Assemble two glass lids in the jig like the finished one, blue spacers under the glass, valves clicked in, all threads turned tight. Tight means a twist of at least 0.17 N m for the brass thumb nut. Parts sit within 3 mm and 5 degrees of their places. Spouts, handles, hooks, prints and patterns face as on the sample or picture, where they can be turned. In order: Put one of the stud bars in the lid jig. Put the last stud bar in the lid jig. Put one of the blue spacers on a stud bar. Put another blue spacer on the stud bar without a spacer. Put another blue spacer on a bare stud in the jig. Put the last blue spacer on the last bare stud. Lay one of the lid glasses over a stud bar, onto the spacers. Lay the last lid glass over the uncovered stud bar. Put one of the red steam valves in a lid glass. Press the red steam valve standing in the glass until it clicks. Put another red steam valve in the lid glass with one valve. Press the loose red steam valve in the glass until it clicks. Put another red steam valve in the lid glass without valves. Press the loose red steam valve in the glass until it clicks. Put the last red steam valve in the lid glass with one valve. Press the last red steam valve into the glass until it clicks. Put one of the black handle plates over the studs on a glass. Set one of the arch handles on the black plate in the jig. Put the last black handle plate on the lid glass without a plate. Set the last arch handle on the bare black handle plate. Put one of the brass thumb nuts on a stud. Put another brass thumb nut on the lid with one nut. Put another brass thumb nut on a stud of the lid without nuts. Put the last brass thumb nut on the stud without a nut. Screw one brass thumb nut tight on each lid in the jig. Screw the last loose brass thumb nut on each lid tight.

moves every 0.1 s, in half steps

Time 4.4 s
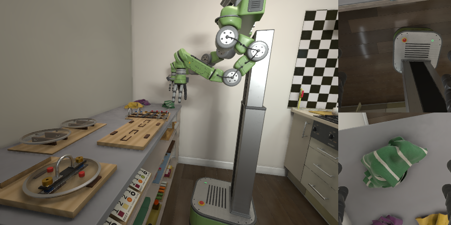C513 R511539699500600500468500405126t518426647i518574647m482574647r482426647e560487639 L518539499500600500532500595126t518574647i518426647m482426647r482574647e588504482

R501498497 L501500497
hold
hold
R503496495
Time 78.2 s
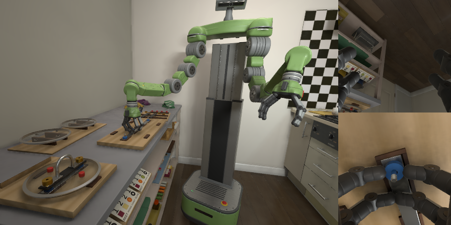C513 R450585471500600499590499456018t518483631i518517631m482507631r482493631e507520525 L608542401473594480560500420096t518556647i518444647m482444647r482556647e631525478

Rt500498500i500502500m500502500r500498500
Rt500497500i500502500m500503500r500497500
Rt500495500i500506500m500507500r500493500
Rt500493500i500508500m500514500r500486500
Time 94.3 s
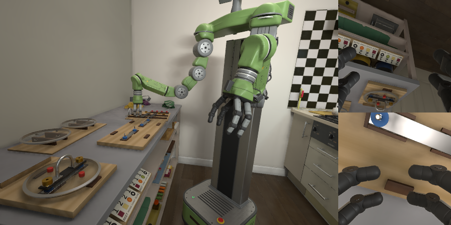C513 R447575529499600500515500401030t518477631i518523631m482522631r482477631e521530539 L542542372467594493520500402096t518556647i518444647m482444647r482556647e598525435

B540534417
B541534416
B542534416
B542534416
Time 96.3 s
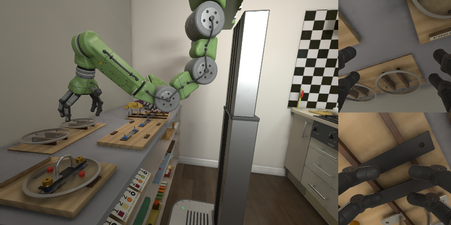C513 R464575577499600501440500420030t518477631i518523631m482522631r482477631e524530530 L419542399472594519444500417096t518556647i518444647m482444647r482556647e499525403

R511492509501500502500t500494500i500506500m500507500r500493500 L510496486500496500500t500492500i500505499m500505499r500495499
R521484518t500489503i500512504m500512504r500488504e503502503 L514494468500492500500t500487500i500510500m500510500r500490500e513492494
R536474530503502503500t500487508i500514508m500514508r500486508e504504505 L524490446500486500500t500490500i500512500m500512500r500488500e521484489
R548466541504502505500t500491507e508506506 L533488428500482500500t500494500i500513500m500513500r500487500e527480485
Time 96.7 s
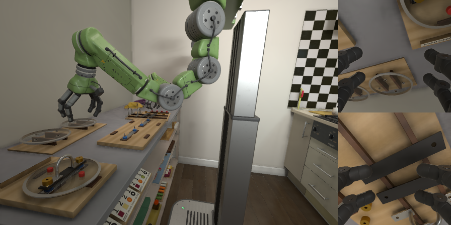C513 R469571582497600502439500421054t518465636i518535636m482535636r482465636e526531531 L422540391471594517450500413074t518544647i518454647m482454647r482546647e502523402

R559458550504502507500e509506508 L541486414500478500500i500510500m500510500r500490500e528482482
R565454556506502506500e508504512 L545484409500476500500t500497500i500505500m500505500r500495500e525482481
R568454557506502506500e509502514 L546482404500474500500t500495500i500503500m500503500r500497500e523480480
R566454558506502506500 L544482405498474501500i500513498m500513498r500487498
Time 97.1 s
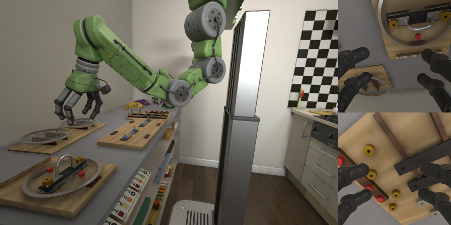C513 R482561594492599507438500421059t518463639i518538639m482538639r482462639e530532535 L432537372467594512467501406062t518540647i518461647m482461647r482539647e508519398

R566454558504504507500 L544484405497476499500t500499500i500501500m500501500r500499500
R566454558504504505500t500499500e510492516 L544484405499476498500t500499500e511478475
R566454558506502504500e508494516 L543484403500474500500e510478473
R564452559506502506500 L543484403498474501500
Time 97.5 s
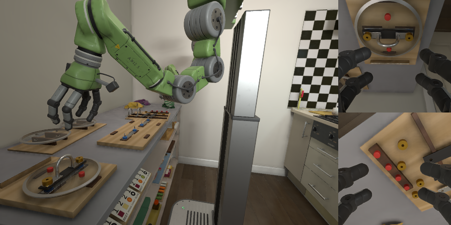C513 R496552607487599511437500423060t518462639i518538639m482538639r482462639e534530540 L441534351466594506484501401060t518538647i518462647m482462647r482538647e511515392

R566452558504502507500 L544484405498476501500
R566454558506502506500 L545484407499476498500
R566454558506504506500 L544482405499474498500
R565454556506504506500 L542482406498474501500
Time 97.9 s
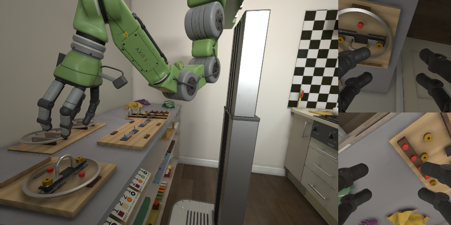C513 R509542619482597514435499424060t518462639i518538639m482538639r482462639e539524548 L450530331466594500502501400060t518538647i518462647m482462647r482538647e511512384

R566452558506502506500 L544482405498476501500
R566452558506502506500 L544482405498476501500
R566454558506502506500 L544484405497474499500
R567454555508504506500 L544484405497474499500
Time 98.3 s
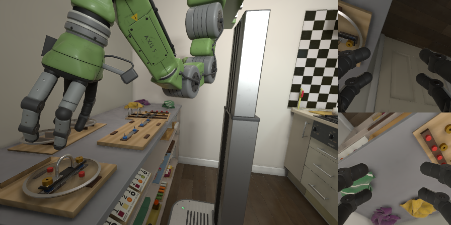C513 R523532632477596519434499425060t518462639i518538639m482538639r482462639e545517557 L459527311467594493521500402060t518538647i518462647m482462647r482538647e511509374

R562458551508504504500 L540484413498476501500
R553462545506502504500 L537486422498480501500
R541470535 L529490437500484500500
R529480524503502503500 L519492458500488500500
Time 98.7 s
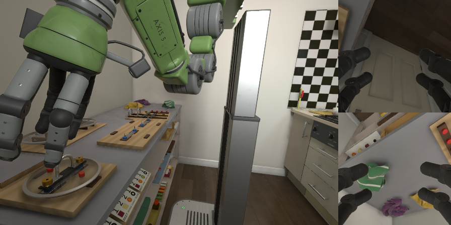C513 R533525641475594522433499426060t518462639i518538639m482538639r482462639e550511564 L466524295468594489534501406060t518538647i518462647m482462647r482538647e512505364

R515490514 L509494478
hold
hold
hold
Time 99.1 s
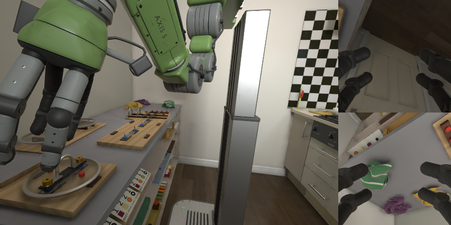C513 R534524642474594523433499426060t518462639i518538639m482538639r482462639e551510566 L466524294468594488535500406060t518538647i518462647m482462647r482538647e512504362

L502500499
hold
L499502498
hold
R502498499
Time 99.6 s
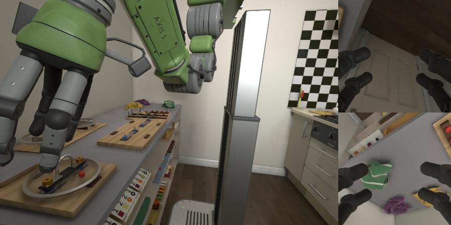C513 R534524642474594523432500426060t518462639i518538639m482538639r482462639e551510566 L466524294468594488535500406060t518538647i518462647m482462647r482538647e512504362

hold
hold
hold
L504500499498500501500
L506504494497500497500
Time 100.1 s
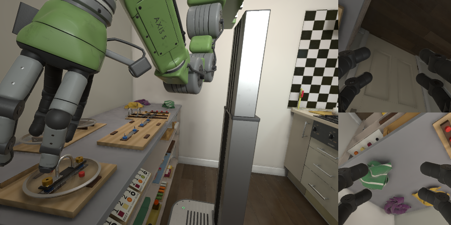C513 R534524642474594523432500426060t518462639i518538639m482538639r482462639e551510566 L466524293468594487535499406060t518538647i518462647m482462647r482538647e512504362

L509508490494500494500
L514510485489500491500
L519514481485502488500
L526516477482504483500
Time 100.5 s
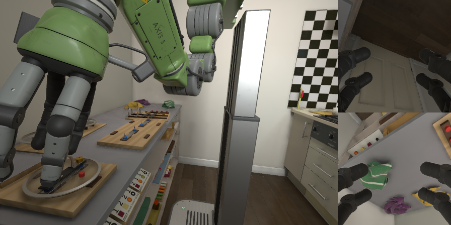C513 R534524642474594523432500426060t518462639i518538639m482538639r482462639e551510566 L469527290474595481534491406060t518538647i518462647m482462647r482538647e512506363

L530516471476504479500
L535514467473504475500
L540510463470504472500
L543506460466506469500
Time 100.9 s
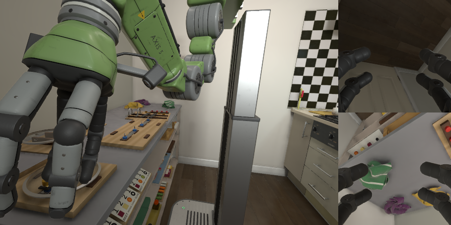C513 R534524642474594523432500426060t518462639i518538639m482538639r482462639e551510566 L478530282492592461526464410060t518538647i518462647m482462647r482538647e512509366

L547498457463508464500
L549490456461510460500e501518527
L547480459458512457500e504518530
L543466460454514452500e505524532
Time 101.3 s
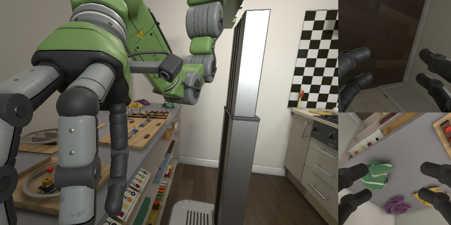C513 R534524642474594523432500426060t518462639i518538639m482538639r482462639e551510566 L488526272513576436504436424060t518538647i518462647m482462647r482538647e512513372

L540452463453516448500e505526532
L532438468452518445500e506524536
L521428476449520441500e509524539
L512418485448520439500
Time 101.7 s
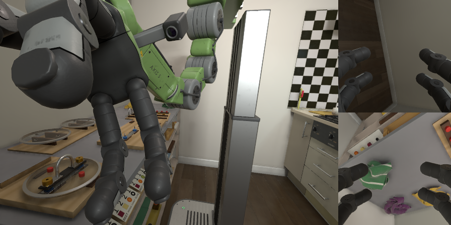C513 R534524642474594523432500426060t518462639i518538639m482538639r482462639e551510566 L494512266527541413464420452060t518538647i518462647m482462647r482538647e513518379

L500412494449522437500
L487408504450524434500
L472410516450526433500
L456412527450526428500
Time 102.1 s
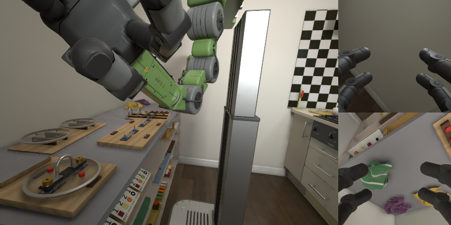C513 R534524642474594523432500426060t518462639i518538639m482538639r482462639e551510566 L490491267519496402423437488060t518538647i518462647m482462647r482538647e517524387

L443416538451526424500
L430428549452528421500
L415446560452528419500
L403466571453530417500
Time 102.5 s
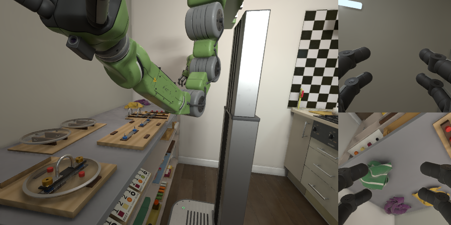C513 R534524642474594523432500426060t518462639i518538639m482538639r482462639e551510566 L473476279486461409402492518060t518538647i518462647m482462647r482538647e521528394

L397492581457530415500
L395516588458530413500
L397544594460530412500
L404568598462532412500
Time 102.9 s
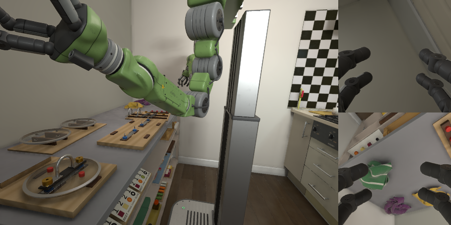C513 R534524642474594523432500426060t518462639i518538639m482538639r482462639e551510566 L449482299442460429423557530060t518538647i518462647m482462647r482538647e526530402

L418592600464532411500
L434614598466532410500
L452632594468534412500e524510532
L469630576469534413500e512508517
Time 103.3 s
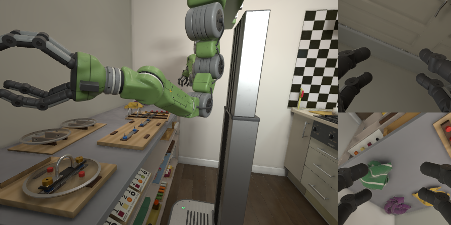C513 R534524643475594523432500426060t518462639i518538639m482538639r482462639e551510566 L435507320413494451481596522060t518538647i518462647m482462647r482538647e532532410

L474610536464532419500
L474580492459534427500
L478556465456536432500e453480423
L489540455455538437500e454470419
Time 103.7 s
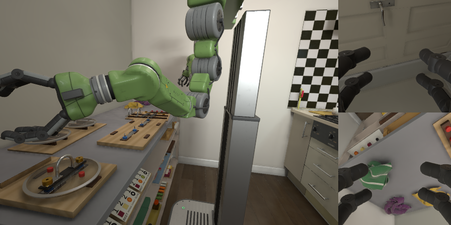C513 R534524643474594523432499426060t518462639i518538639m482538639r482462639e551510566 L430523320409525468528596494060t518538647i518462647m482462647r482538647e527531402

Re500500500 L506532456458538438500e460462425
L519526458461538441500
L531518460462538445500
L539510459466538448500
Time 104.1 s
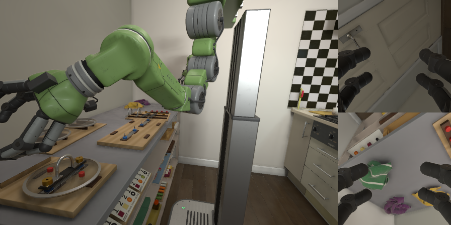C513 R534524642474594523433500426060t518462639i518538639m482538639r482462639e551510566 L435530311421558481559565452060t518538647i518462647m482462647r482538647e519523387

L547504459469538451500
L552498461472536455500
L555494462475534458500
L556490466478534461500
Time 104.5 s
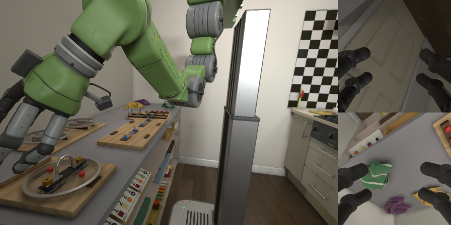C513 R534524642474594523432500426060t518462639i518538639m482538639r482462639e551510566 L446530303438577487558534426060t518538647i518462647m482462647r482538647e515516375

L557486468482530464500
L558484472484528465500
L553482476487526468500
L549482477489522474500
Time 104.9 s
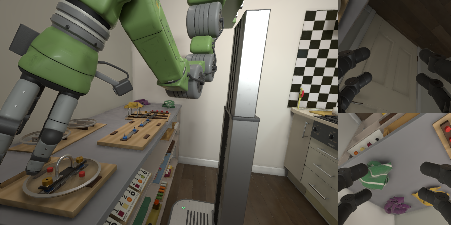C513 R534524642474594523432500426060t518462639i518538639m482538639r482462639e551510566 L458527297455589488547512412060t518538647i518462647m482462647r482538647e513508367

L544484481490520478500
L537484483492516482500
L530486488494512483500
L524488490496510487500
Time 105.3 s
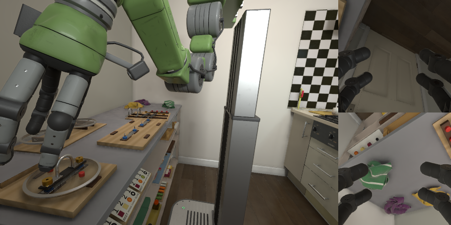C513 R534524642474594523432500426060t518462639i518538639m482538639r482462639e551510566 L465524294466593488537502407060t518538647i518462647m482462647r482538647e513504364

L517492494497506492500
L509496497499504496500
L504500499
L502500499500500500500
hold
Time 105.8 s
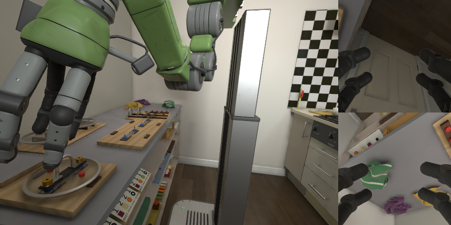C513 R534524642474594523432500426060t518462639i518538639m482538639r482462639e551510566 L467524294468594488535500406060t518538647i518462647m482462647r482538647e513502363

hold
R502500499
R504502501501500497500
R509504501503500495500
R513508502503502491500
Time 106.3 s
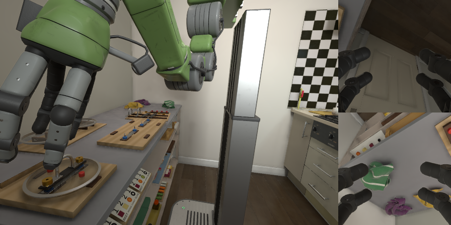C513 R535525643477594524432502426060t518462639i518538639m482538639r482462639e551511565 L467524294468594488535500406060t518538647i518462647m482462647r482538647e513502363

R520512504503502484500
R527516506504502480500
R534518507505504477500
R541518507507504472500
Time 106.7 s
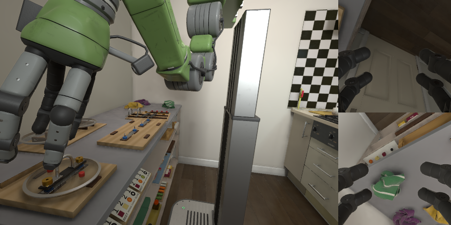C513 R541529644492596527432515428060t518462639i518538639m482538639r482462639e549512564 L467524294468594488535500406060t518538647i518462647m482462647r482538647e513502363

R545514508509504465500
R552512510510504461500e487508481 Le500502500
R556508511511504458500
R560500509514502453500
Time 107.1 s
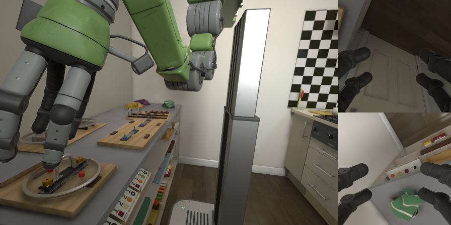C513 R553531647520592535438539432060t518462639i518538639m482538639r482462639e547514561 L467523294468594488535500406060t518538647i518462647m482462647r482538647e513502363

R559494507514496449500
R556486509511490446500
R549484509508482442500
R541484509504472437500
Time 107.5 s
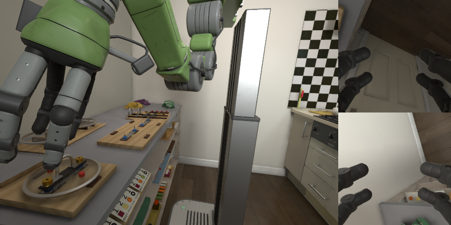C513 R565528649550574545467564431060t518462639i518538639m482538639r482462639e545519556 L467524294468594488535500406060t518538647i518462647m482462647r482538647e513503363

R530486509497462434500
R516490509489452430500
R503496509481442426500
R489500510478438423500
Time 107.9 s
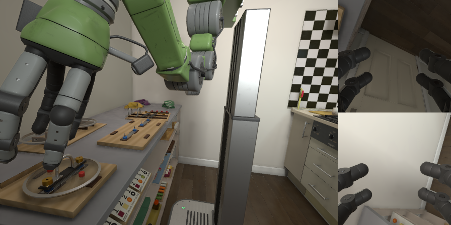C513 R568525651562552559520562424060t518462639i518538639m482538639r482462639e544525546 L467524294468594488535500406060t518538647i518462647m482462647r482538647e513503363

R474502511477436419500
R461502509476434415500
R447502505477434413500
R430504500480434410500
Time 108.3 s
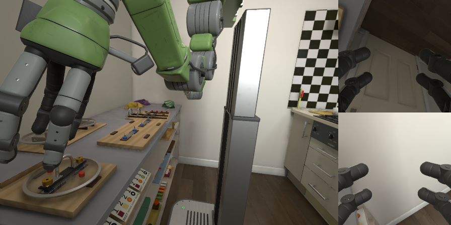C513 R558525654551525582583509446060t518462639i518538639m482538639r482462639e545531533 L467524294468594488535500406060t518538647i518462647m482462647r482538647e513503363

R415508493485434406500
R402512485489432405500
R394514474496434406500
R395514470504436418500
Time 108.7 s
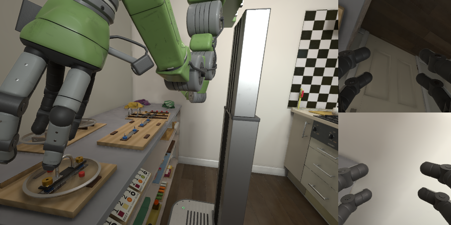C513 R535526650517506598583446489060t518462639i518538639m482538639r482462639e548535518 L467524294468594488535500406060t518538647i518462647m482462647r482538647e513503363

R408512478512442441500
R431502496518450471500
R459494516518454502500
R483488531515458527500
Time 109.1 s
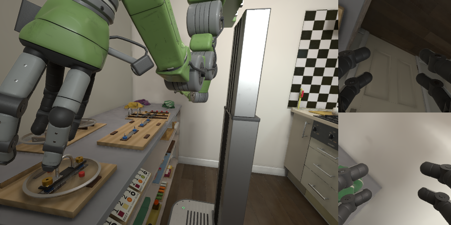C513 R521526650483494598574433509060t518462639i518538639m482538639r482462639e550533513 L467524293468594488535500406060t518538647i518462647m482462647r482538647e513503363

R503480533512462540500e500452536
R510476528507456546500e502480544 Le501496502
R511478526500446549500e507490551
R515484518494444546500
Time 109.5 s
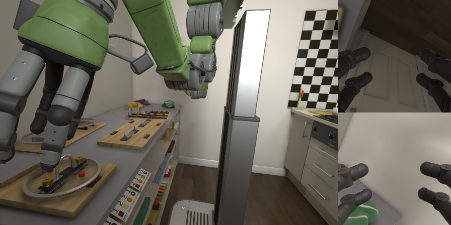C513 R522521654459482589584456530060t518462639i518538639m482538639r482462639e551527521 L467524293468594488535500406060t518538647i518462647m482462647r482538647e513502363

R519498506492452532500
R512488498497456516500
R494488494504456494500
R473494490513456470500
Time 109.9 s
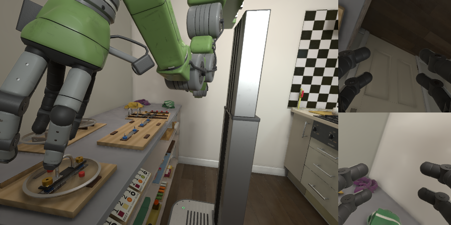C513 R521520653434480572573460556060t518462639i518538639m482538639r482462639e554525530 L467524294468594488535500406060t518538647i518462647m482462647r482538647e513502363

R458504487521456449500
R453514484526454432500
R456524483533454423500
R468528481542454418500e508460561
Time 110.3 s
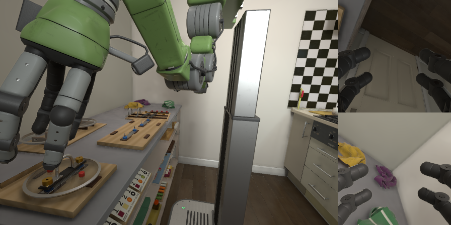C513 R511524649411507545524423559060t518462639i518538639m482538639r482462639e557520543 L467524294468594488535500406060t518538647i518462647m482462647r482538647e513502363

R482528477549450414500e503456554
R494524475558448411500e498456545
R507520477565444411500
R521510480564440415500
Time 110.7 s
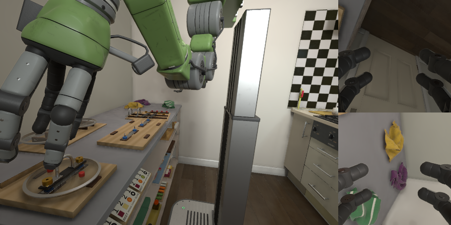C513 R511530643416549523453413514060t518462639i518538639m482538639r482462639e556512552 L467524294468594488535500406060t518538647i518462647m482462647r482538647e513501364

R533502487560442421500
R540494493552446430500
R543488496544448437500
R544484498537452441500
